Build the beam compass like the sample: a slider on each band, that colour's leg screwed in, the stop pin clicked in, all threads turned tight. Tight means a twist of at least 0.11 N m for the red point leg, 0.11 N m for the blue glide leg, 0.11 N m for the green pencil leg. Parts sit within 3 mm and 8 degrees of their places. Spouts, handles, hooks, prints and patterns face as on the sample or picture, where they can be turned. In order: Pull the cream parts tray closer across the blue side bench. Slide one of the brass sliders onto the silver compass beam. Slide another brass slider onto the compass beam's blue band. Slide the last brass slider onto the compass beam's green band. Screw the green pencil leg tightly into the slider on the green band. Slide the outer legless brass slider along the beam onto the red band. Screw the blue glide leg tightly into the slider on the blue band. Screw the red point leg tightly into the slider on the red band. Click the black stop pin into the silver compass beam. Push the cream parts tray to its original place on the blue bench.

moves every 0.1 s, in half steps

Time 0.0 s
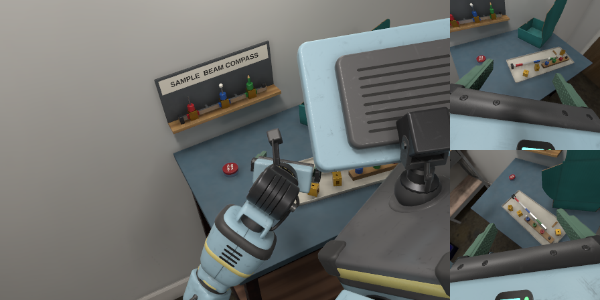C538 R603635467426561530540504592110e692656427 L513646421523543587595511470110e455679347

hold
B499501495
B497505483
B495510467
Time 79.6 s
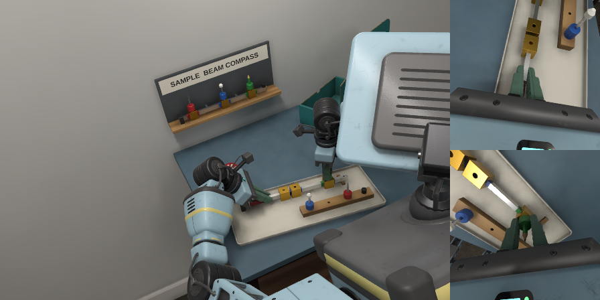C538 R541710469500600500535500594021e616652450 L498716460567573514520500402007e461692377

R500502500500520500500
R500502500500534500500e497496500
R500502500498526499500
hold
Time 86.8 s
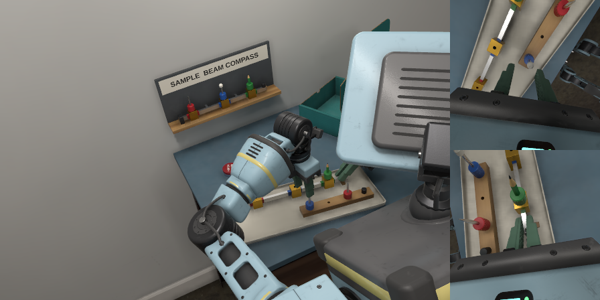C538 R550715471437577486479500598007e653670444 L523699446505600502551499414039e467665391

L525498491495494514500e524468518
L510498497498498506500e512490507
L503500500e503496502
Le498498499
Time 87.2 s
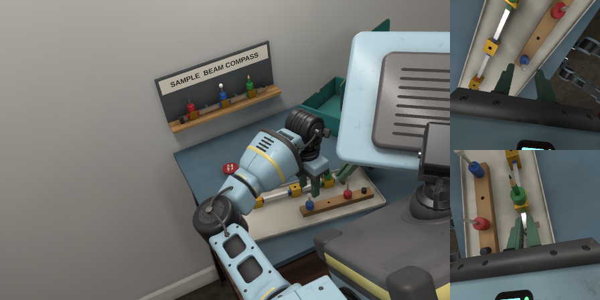C538 R550715471437577486479500598007e653670444 L525699446500600500553500415039e470661393

hold
hold
L500510500
L498522499e494498498
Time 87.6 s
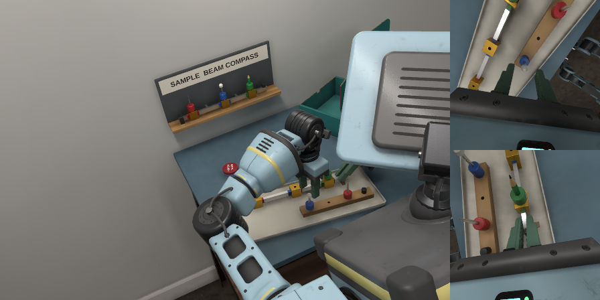C538 R550715471437577486479500598007e653670444 L525700446500600500553500415039e470662393

L498540499e491500495
L497552500e494512495
L499554502498500499500
L497548500
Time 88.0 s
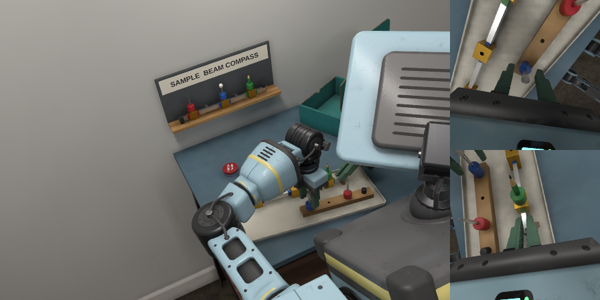C538 R550715471437577486479500598007e653670444 L524711446501600500553500415039e469664392

L500532500
L500516500
L500506500
hold
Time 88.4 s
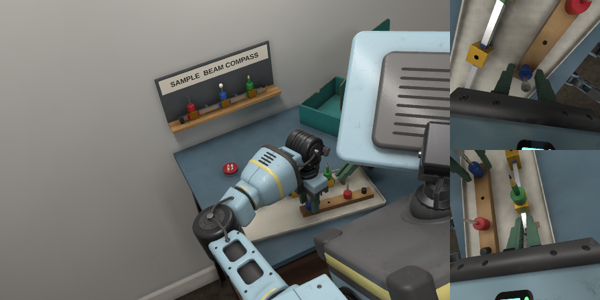C538 R550715471437577486479500598007e653670444 L524714446501600500553499415039e469666391

hold
L500500500500500500461
hold
hold
hold
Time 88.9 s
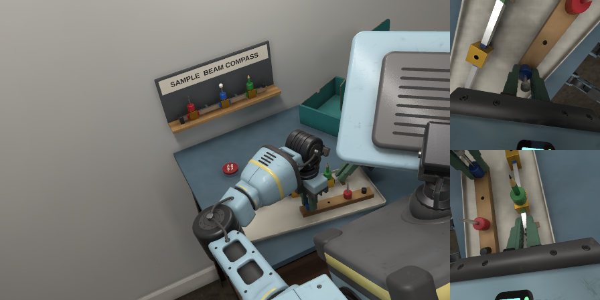C538 R550715471437577486479500598007e653670444 L524714446501600500553499415021e469666391

hold
hold
L500492500
L500484500
L500472503500498500500
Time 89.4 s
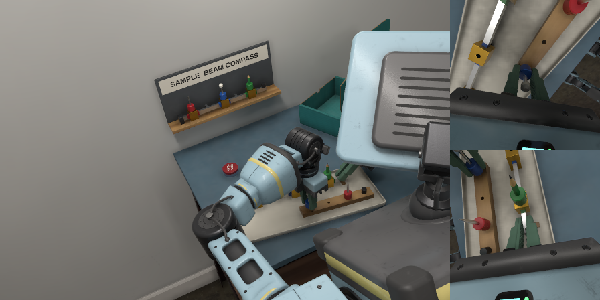C538 R550715471437577486479500598007e653670444 L524712446501600500553499415020e469665392

L497464508500494500500
L490466520500486500500
L484474533500476500500
L481482544500470500500
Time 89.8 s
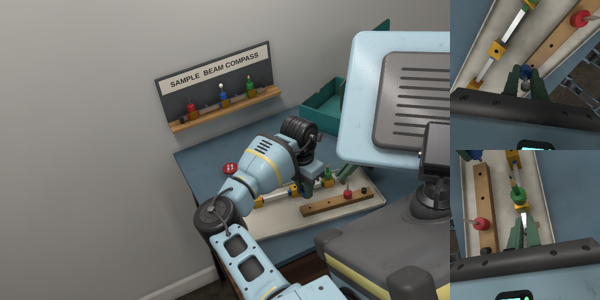C538 R550715471437577486479500598007e653670444 L522705451501600500564499423020e470662393

L478484551500466500500
L475486552500464500500
L477488546502466501500
L486492535502476501500
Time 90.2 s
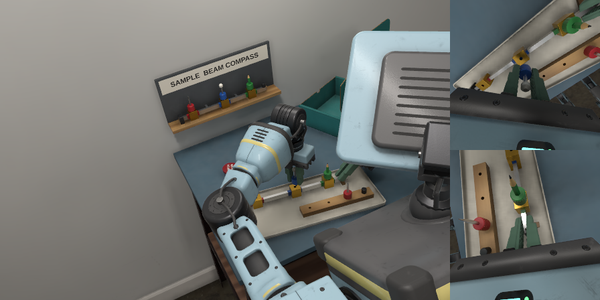C538 R550715471437577486479500598007e653670444 L517702462501600500581500442020e476658396

L490494523500486500500
L494498511500494500500
hold
hold
L503504500
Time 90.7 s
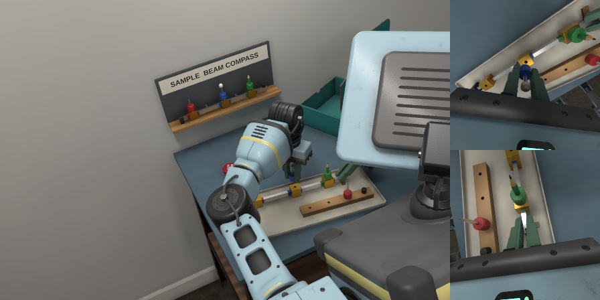C538 R550715471437577486479500598007e653670444 L516702464500600500584500445020e478657397

L503508500
L503514500500498500500
L503518500
L502520501
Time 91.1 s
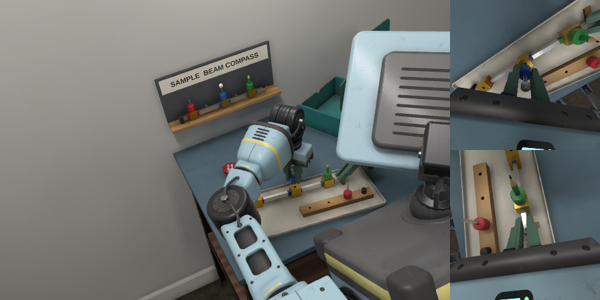C538 R550715471437577486479500598007e653670444 L517705464501600500584500446020e478659397

L502518501
L500516500
L500512500
L500510500
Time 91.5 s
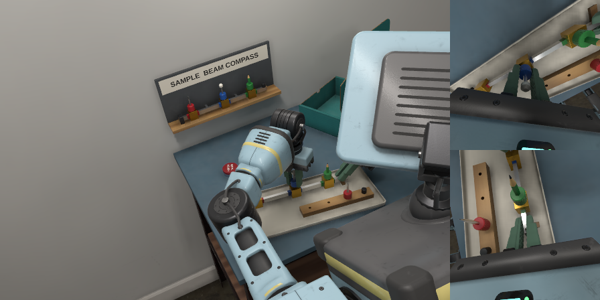C538 R550715471437577486479500598007e653670444 L517708464500600500584500446020e478660397

L500508500
hold
hold
R500500500 L500506500500544500500
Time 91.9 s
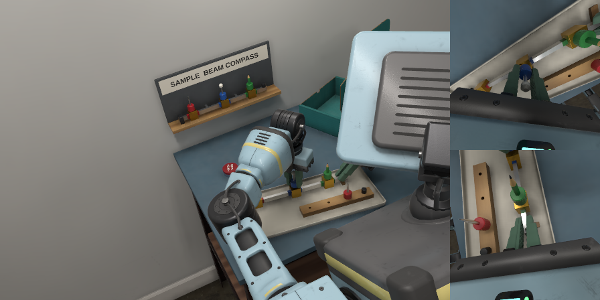C538 R550715471437577486479500598007e653670444 L517708464500600500582500443020e478661397

L500506500502590501500
L500506500502606501500
L499506502500606500500
L499506502500606500500
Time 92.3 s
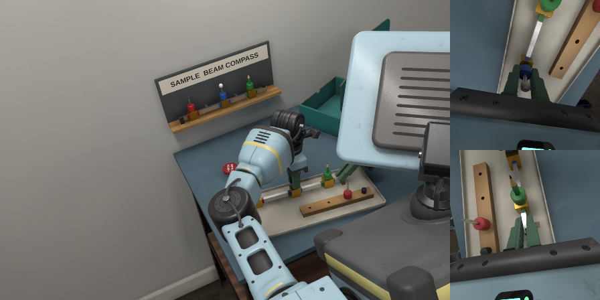C538 R550715470437577487479500598007e653670444 L517708464500600499518499402020e478659397

L499506502503608500500
L500506503503608500500
L500506503503608500500
L500506503503608500500
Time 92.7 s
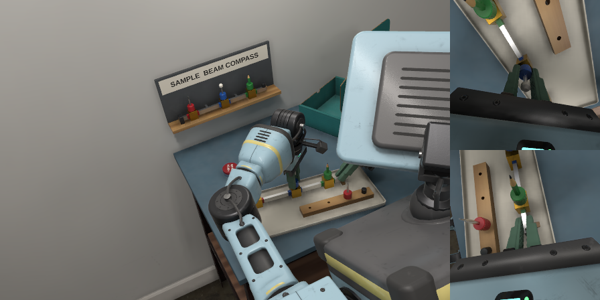C538 R550715470437577487479500598007e653670444 L517708464500600499442499418020e479658397

L500506503503606500500
L502506501503608500500
L503506502503608500500
L503506502503608500500
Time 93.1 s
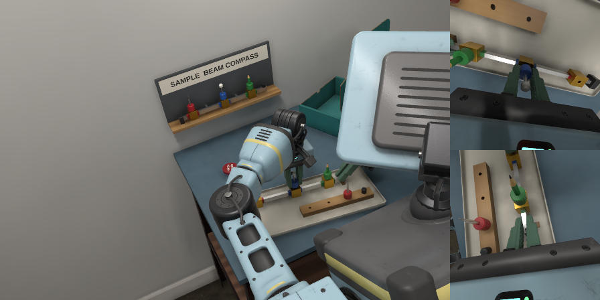C538 R550715470437577487479500598007e653670444 L517708464499600499401499484020e479657397

L503506502502600497500
L502506501502564497500
hold
L502506501501506498500
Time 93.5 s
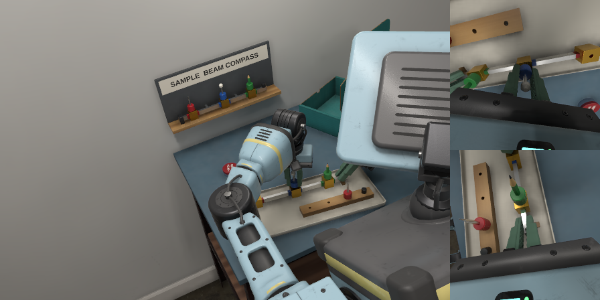C538 R550715470437577487479500598007e653670444 L517708464499600500403499522020e479657397

hold
L503506502501500498500
L502506501501492498510
L502506501501454498509
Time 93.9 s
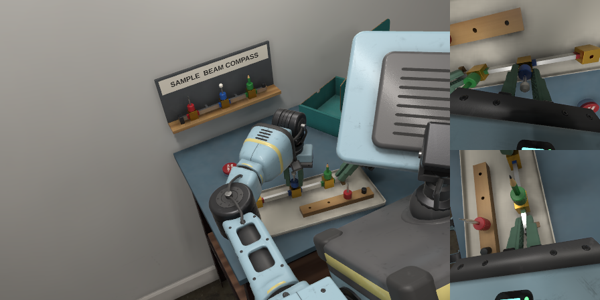C538 R550715471437577487479500598007e653670444 L517709464499600499401499516030e479657397

L502504501500414497500
L502498501500396497500
L500498500498394499500
L500500500500392500500
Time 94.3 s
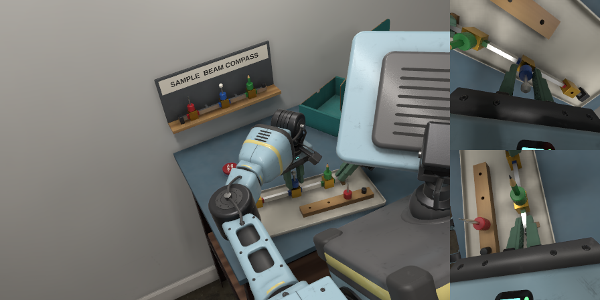C538 R550715471437577486479500598007e653670444 L517709464500600500418500443029e479658397

L500500500499392502500
L500500500497392500500
L500500500498392499500
L500500500500392500500
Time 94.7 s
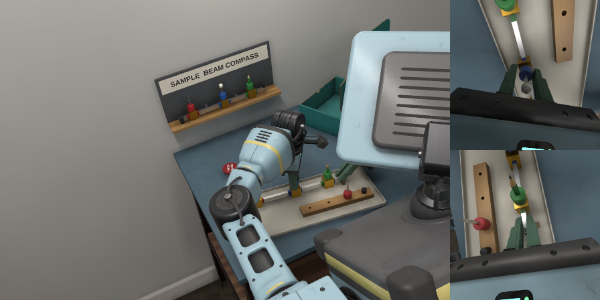C538 R550715471437577486479500598007e653670444 L517709464500600500485500401029e479658397

L500500500500392500500
L501500498498394499500
L498500499498394499500
L500500500497392500500
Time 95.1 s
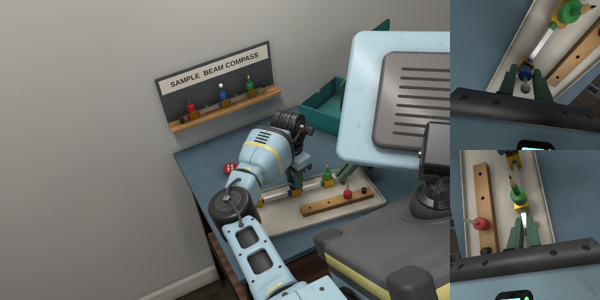C538 R550715471437577486479500598007e653670444 L517709464500600500561500421029e478659397

L500500500497392500500e503512500
L500500500500392500500
L500500500500392500500
L500498500498392499500
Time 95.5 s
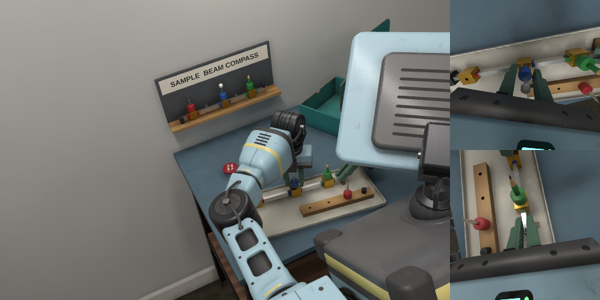C538 R550715471437577486479500598007e653670444 L517709464500600501599500490029e478661397

L500500500497394500500
L500500500497394500500
L500500500499392502500
L498500499499392502500
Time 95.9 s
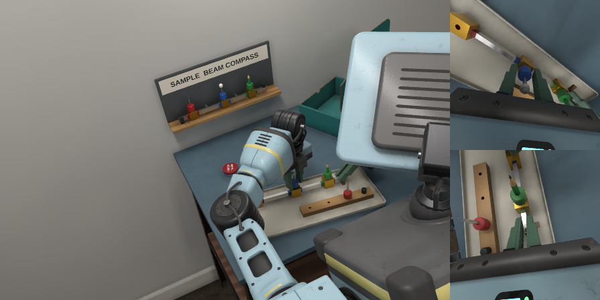C538 R550715471437577486479500598007e653670444 L517709464500600500576500565029e479662397

L501500498498392499500
L500500500498394499500
L500500500499392502500
L500500500499392502500
